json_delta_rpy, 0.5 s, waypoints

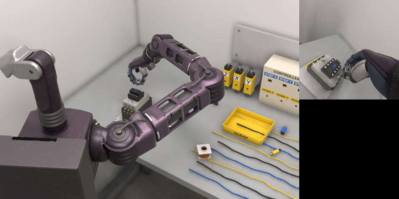R 514 -147 141, 0 0 -100, 36 93 0, 16, tips 12 25 104, 20 53 105, 5 55 105, -8 36 47, -18 35 43. Base. Camera -685 -349 1042, 77 11 -63, 10 -99 -4

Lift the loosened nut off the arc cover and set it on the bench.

{"arm": {"position": {"x": 38.8, "y": 117.7, "z": -2.9}, "rotation": {"roll": 0.2, "pitch": 0.1, "yaw": 0.2}, "grip": 0.00, "thumb": {"thumb_x": 1.4, "thumb_y": 11.7, "thumb_z": -3.9}, "index": {"index_x": -1.7, "index_y": -6.4, "index_z": -2.2}, "middle": {"middle_x": 0.0, "middle_y": -7.8, "middle_z": -2.8}, "ring": {"ring_x": -0.1, "ring_y": -0.4, "ring_z": -0.6}, "little": {"little_x": 0.5, "little_y": -0.9, "little_z": -0.1}}, "base": {"forward": -0.2, "left": -0.1, "turn_left": 0.0}}
